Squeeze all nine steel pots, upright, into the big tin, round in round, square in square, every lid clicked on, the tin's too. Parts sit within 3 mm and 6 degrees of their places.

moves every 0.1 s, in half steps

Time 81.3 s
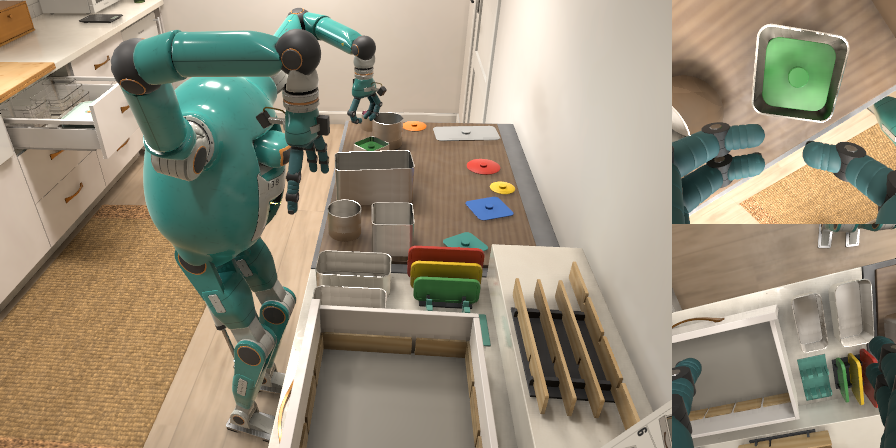C533 R483623471500600500527500596126t500425646i512574647m488574647e412575491 L516680672501600499431500428026t500522629i512479631m488479631e465616727

L500500500
B500500499
B500500494
B500500483
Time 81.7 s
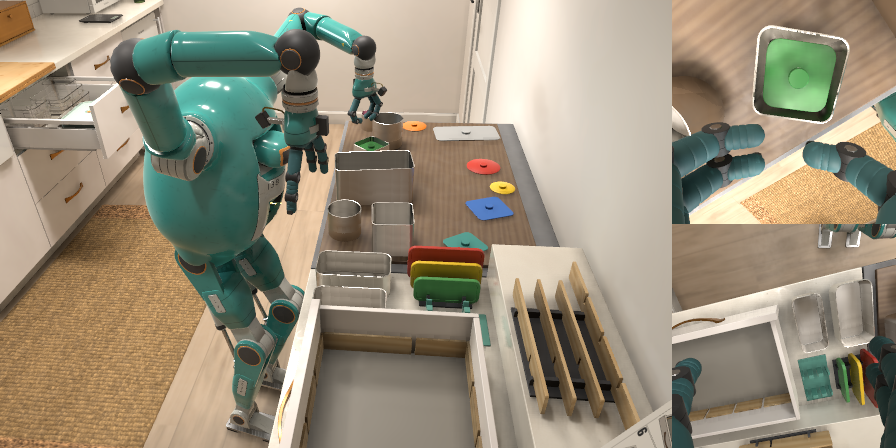C533 R482623471500600500527500596126t500425646i512574647m488574647e411575491 L517680672501600500430500428026t500522629i512479631m488479631e466616727

B500500470
B500500458
B500500448
B500501440
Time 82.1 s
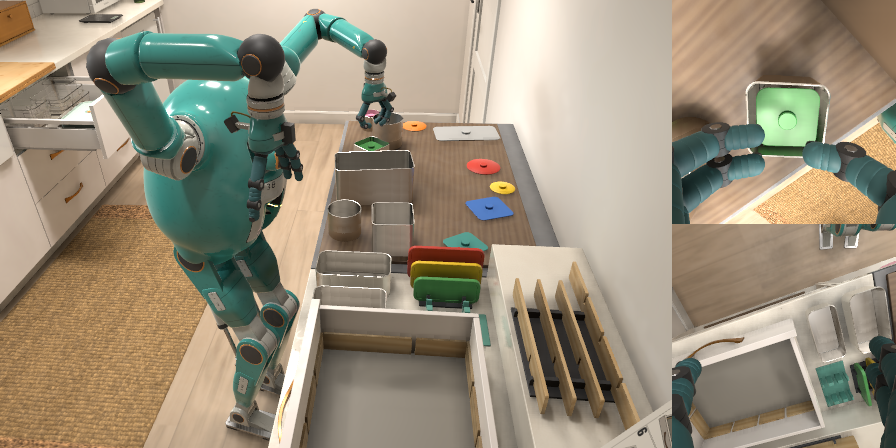C533 R466623464501600500539500592126t500425646i512574647m488574647e398575493 L525680659500600500422500437026t500522629i512479631m488479631e481616720

B500501434
B500500429
B500500425
B500500424
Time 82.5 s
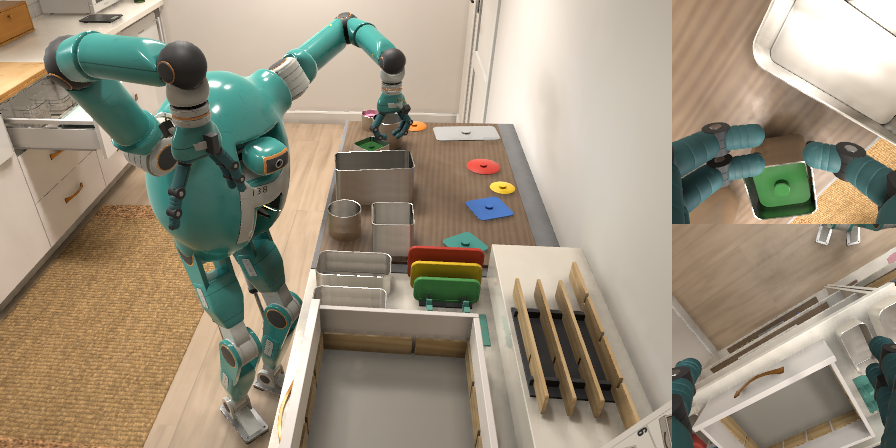C533 R437623457501600500558500582126t500425646i512574647m488574647e376575500 L536680636500600500411500455026t500522629i512479631m488479631e506616704

B500501425
B500501429
B500500434
B500500441
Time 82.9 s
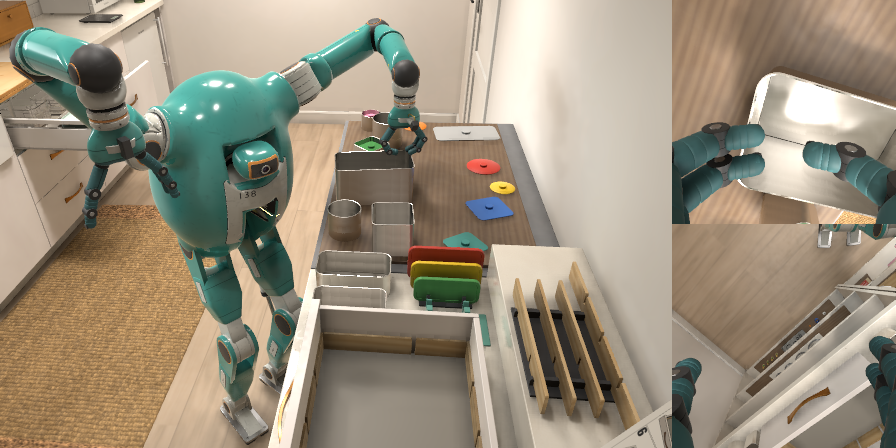C533 R406623457501600500574500567126t500425646i512574647m488574647e356575512 L541680609500600500403500476026t500522629i512479631m488479631e527616683

B500500450
B500500461
B500500472
B500500484
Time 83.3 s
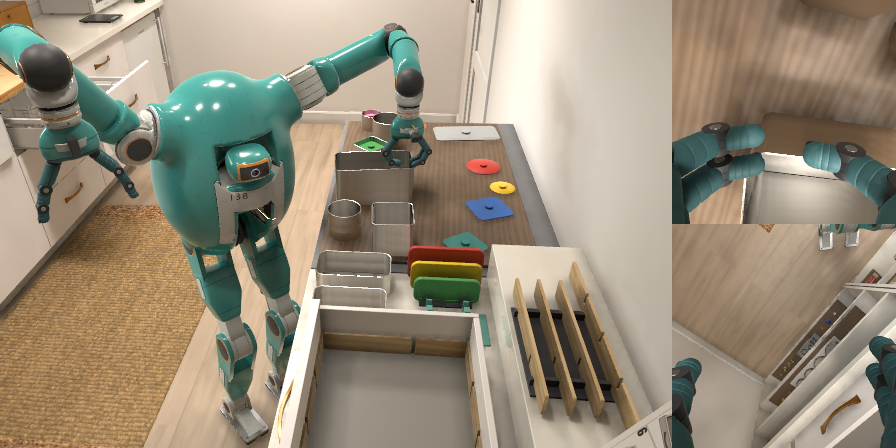C533 R388623460501600500582500557126t500425646i512574647m488574647e346575521 L542680594500600500401500488026t500522629i512479631m488479631e537616668

hold
hold
L522504507500496500500 B500500500
L545510517500490500500
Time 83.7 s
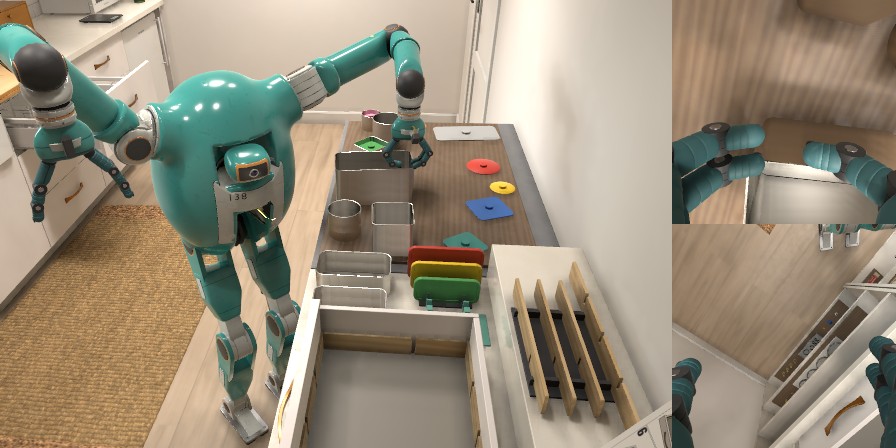C533 R387623460500600500583500557126t500425646i512574647m488574647e345575521 L544680593500600500401500488026t500522629i512479631m488479631e538616668

L567518524500482500500
L586522531500478500500
L598524536500476500500
L600524536500476498500
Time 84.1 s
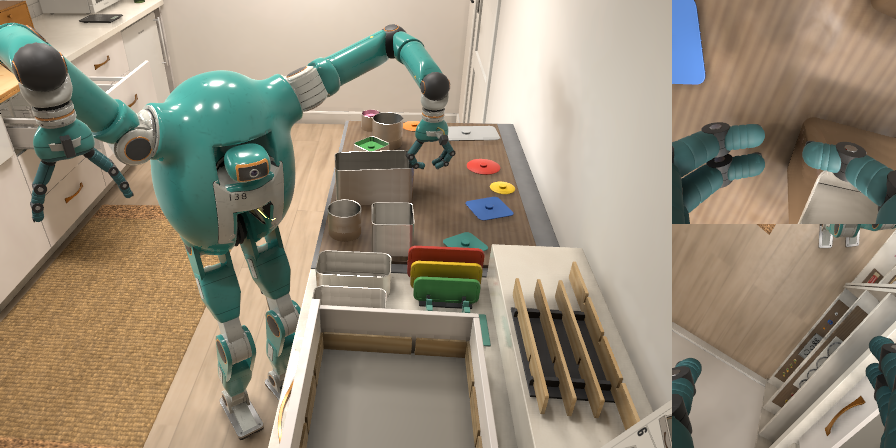C533 R386623460500600500583500556126t500425646i512574647m488574647e345575521 L561685599499600499404499473026t500522629i512479631m488479631e537617670

L600524534502476498500
L600524534502476498500
L600524536500476498500
L600524538500476498500
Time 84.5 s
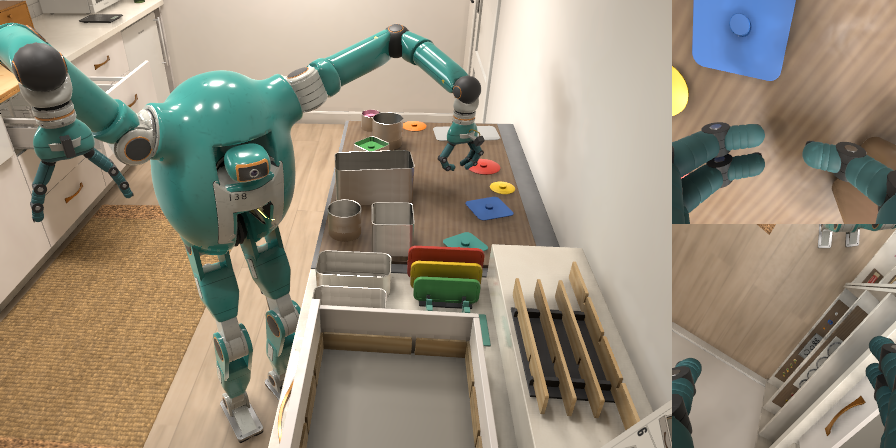C533 R386623460500600500583500556126t500425646i512574647m488574647e345575521 L584690607500600500410500456026t500522629i512479631m488479631e539616665

L602524536500474498500
L602522536500474498500
L600522536500476498500
L594522534502478498500
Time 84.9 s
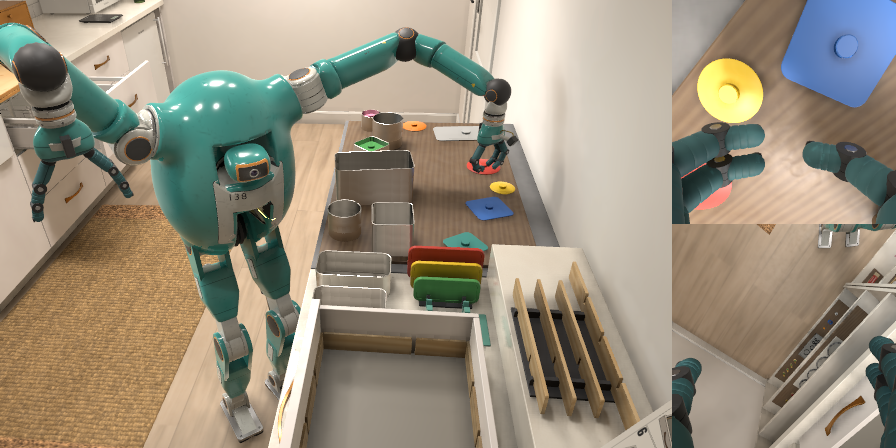C533 R386623460500600500583500556126t500425646i512574647m488574647e345575521 L606695615499600500421499439026t500522629i512479631m488479631e545616654

L577518527502480498500e528514434
L557512521500486498500e523516445
L531504512500492498500
L510504505
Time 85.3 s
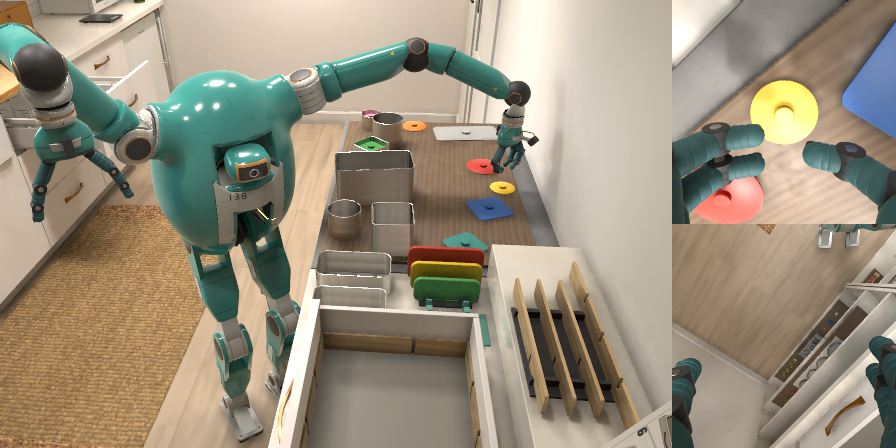C533 R387623460500600500583500556126t500425646i512574647m488574647e345575521 L618698619500600500428500431026t500522629i512479631m488479631e550619642

hold
hold
L500520500
L500540498
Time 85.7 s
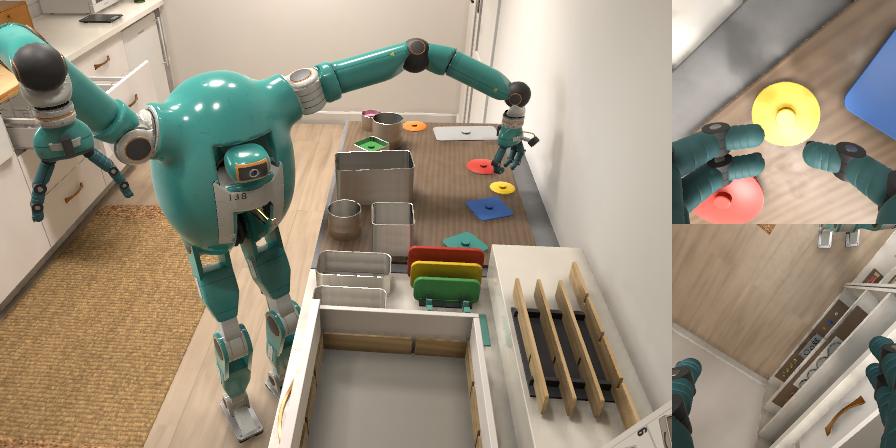C533 R386623460500600500583500556126t500425646i512574647m488574647e345575521 L618700619500600500428500431026t500522629i512479631m488479631e551620642

L502550498
L502550500
L500542500
L500528500
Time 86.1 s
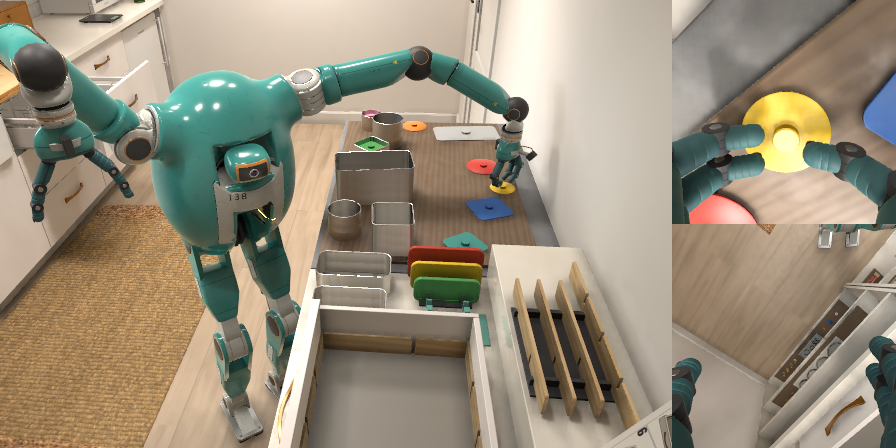C533 R387623460500600500583500556126t500425646i512574647m488574647e345575521 L619710619500600500428500431026t500522629i512479631m488479631e552624639

L500512500
L500504500
hold
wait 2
Lt500495501i500504500m500504500
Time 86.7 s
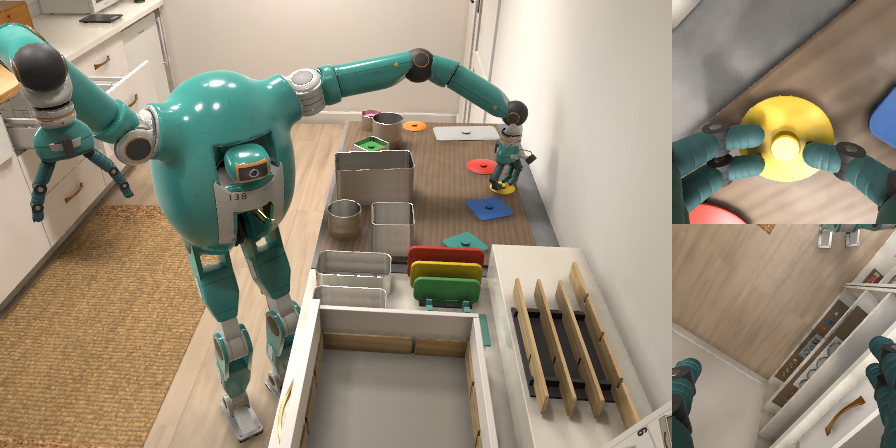C533 R386623460500600500583500556126t500425646i512574647m488574647e345575521 L619712619500600500428500431026t500522629i512479631m488479631e552625638

Lt500494501i500505500m500505500
Lt500495500i500505500m500505500
Lt500497500i500505500m500505500
Lt500498500i500505500m500505500
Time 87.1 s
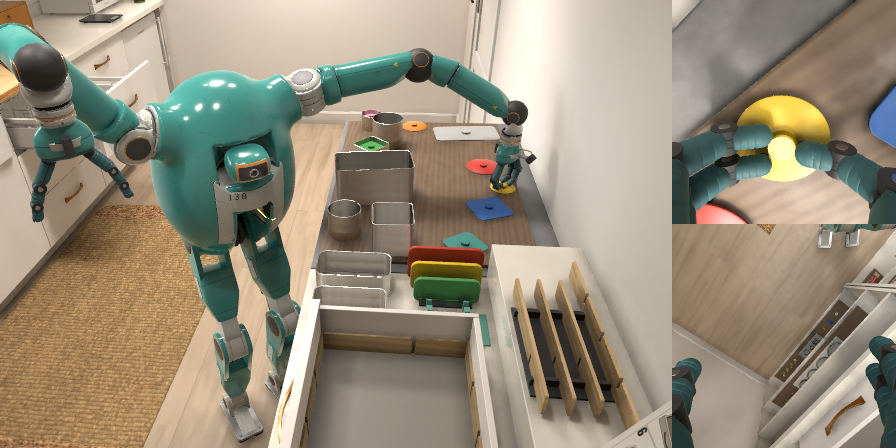C533 R386623460500600500583500556126t500425646i512574647m488574647e345575521 L619712619500600500428500431015t500516630i512484631m488485631e552625638

Lt500498500i500505500m500505500
Lt500502500i500505500m500500499
Lt500497497i500503498m500504498
Lt500492495i500506496m500506496
Lt500493496i500504497
Lt500493496i500505496
Lt500492495i500506496m500507497
hold
Lt500492496
hold
L500498500
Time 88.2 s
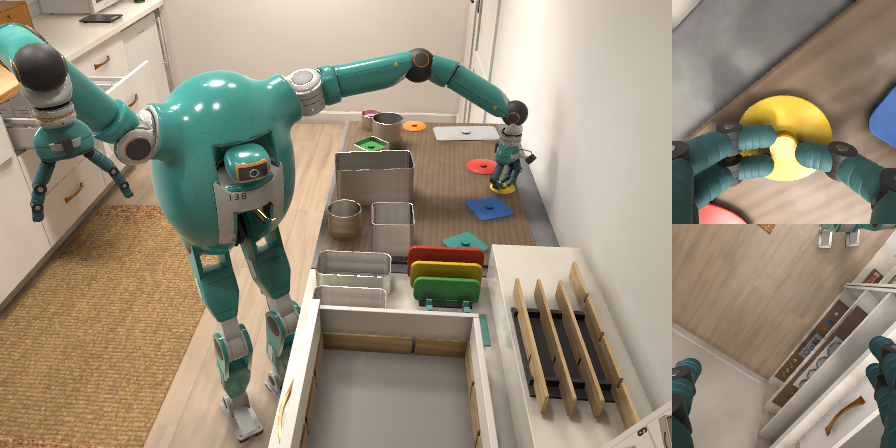C533 R386623460500600500583500556126t500425646i512574647m488574647e345575521 L619712619500600500428500431013t500516629i512487631m488486630e552625638

L498482504
L491462510
L481452525
L469450542
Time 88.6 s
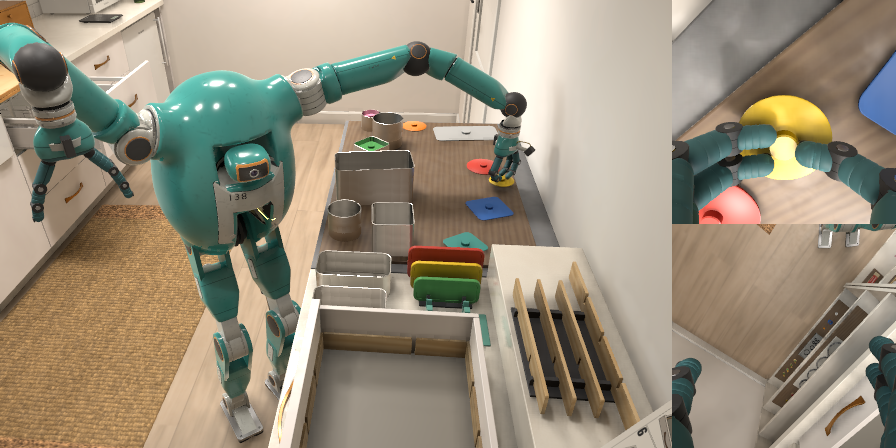C533 R387623460500600500583500556126t500425646i512574647m488574647e345575521 L617705621500600500428500431013t500516629i512487631m488486631e550621644

L457450558500498500500
L448448567
L446448573498496502500
L446448575t500491495i500507496m500508496
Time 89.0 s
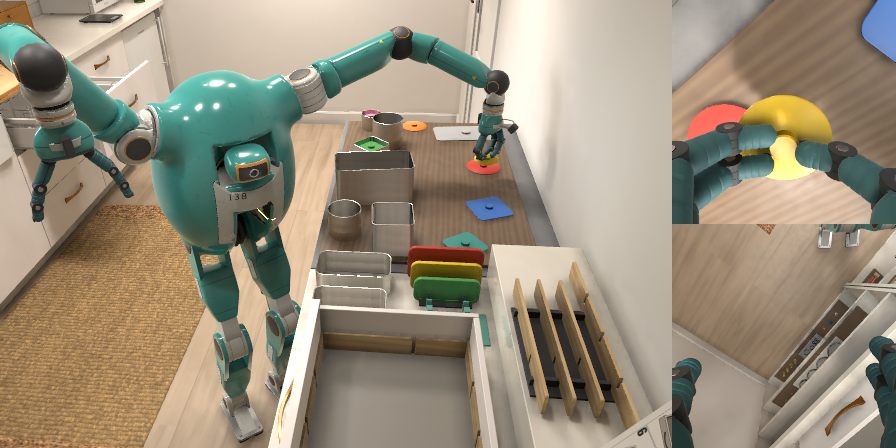C533 R386623460500600500583500556126t500425646i512574647m488574647e345575521 L606694636500600500429500429013t500516629i512487631m488486631e540616665

L446450573500498502500t500490494i500508495m500509495
L448452567502498500500t500489493i500509494m500510495
L459460556
L470472540500498502500
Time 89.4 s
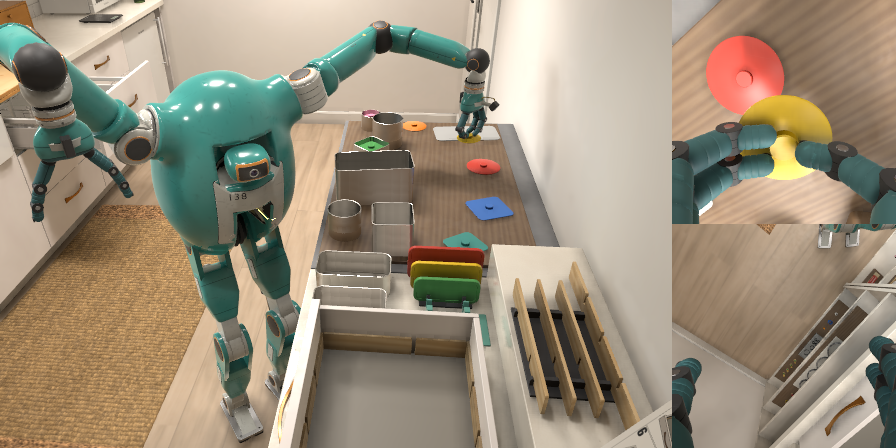C533 R386623460500600500583500556126t500425646i512574647m488574647e345575521 L595684651501600500430501428013t500516629i512487631m488486631e527616680

L485486521t500490494i500508495m500508495
Lt500492495i500506496m500507496
Lt500492496
Lm500507497
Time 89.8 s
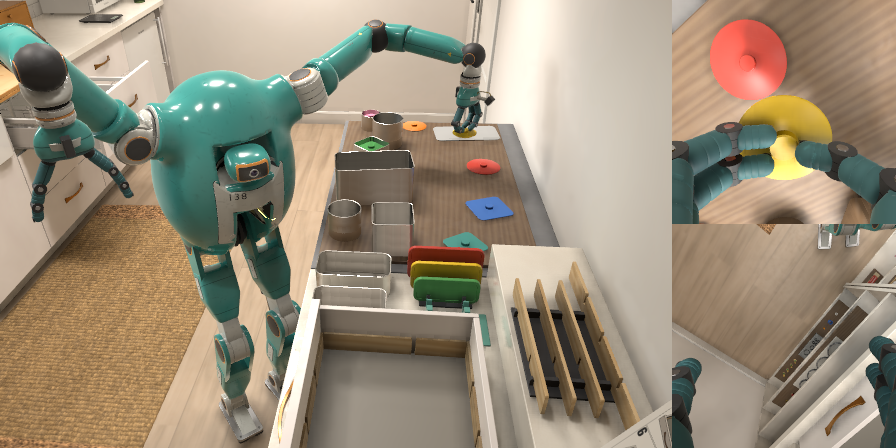C533 R387623460500600500583500556126t500425646i512574647m488574647e345575521 L593682653500600500431500428013t500516629i512487631m488486630e524616682

hold
B502497507
B505493521
B509488536
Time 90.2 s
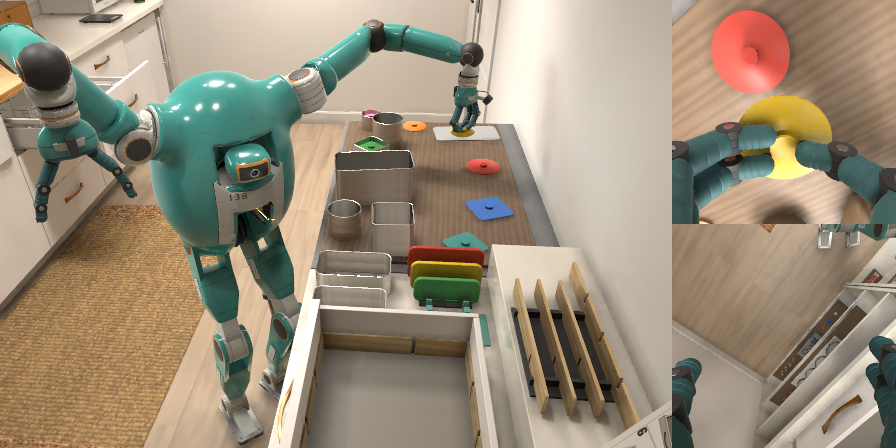C533 R390623458500600499581500559126t500425646i512574647m488574647e346575518 L591682657500600500433500426013t500516630i512487631m488486631e522616684

L498498496 B512484548
B515480558
B518478566
B519477570
